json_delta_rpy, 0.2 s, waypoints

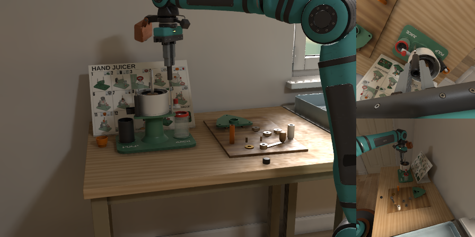R 628 382 307, 0 0 -100, -65 76 0, 16. Camera -672 712 505, 92 -25 -29, -27 -96 -3

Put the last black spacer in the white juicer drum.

{"arm": {"position": {"x": -0.1, "y": -1.8, "z": -11.5}, "grip": 0.09}}
